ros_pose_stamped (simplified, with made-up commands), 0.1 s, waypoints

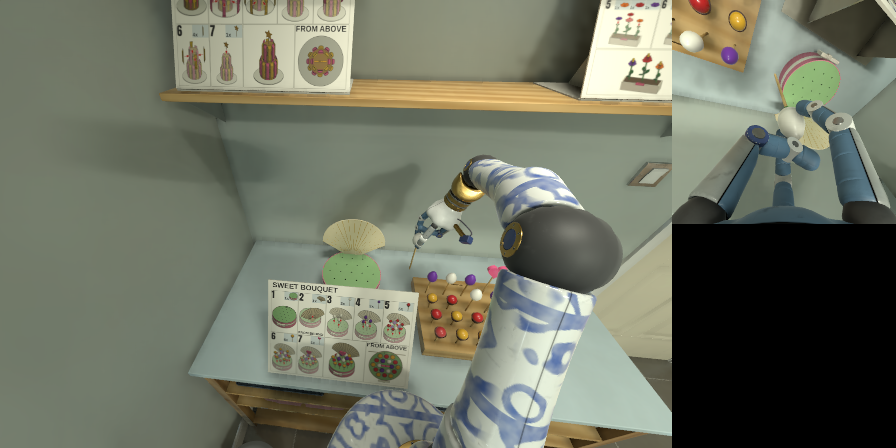R 577 -32 1132, 10 28 -95, 6 96 29, 37, tips 0 28 102, 23 12 151, -23 11 151. Base. Camera 24 162 1628, 76 10 -64, 12 -99 0
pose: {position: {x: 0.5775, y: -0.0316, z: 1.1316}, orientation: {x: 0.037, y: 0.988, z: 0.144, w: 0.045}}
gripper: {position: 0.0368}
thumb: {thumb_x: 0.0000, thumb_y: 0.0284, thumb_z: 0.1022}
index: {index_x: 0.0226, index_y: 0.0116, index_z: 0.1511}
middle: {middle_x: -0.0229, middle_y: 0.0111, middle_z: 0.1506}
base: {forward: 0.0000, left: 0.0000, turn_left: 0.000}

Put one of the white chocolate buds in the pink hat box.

pose: {position: {x: 0.5874, y: 0.0502, z: 1.1316}, orientation: {x: 0.020, y: 0.988, z: 0.149, w: 0.042}}
gripper: {position: 0.0217}
thumb: {thumb_x: 0.0000, thumb_y: 0.0285, thumb_z: 0.1013}
index: {index_x: 0.0170, index_y: 0.0100, index_z: 0.1489}
middle: {middle_x: -0.0170, middle_y: 0.0100, middle_z: 0.1491}
base: {forward: 0.0000, left: 0.0003, turn_left: 0.000}
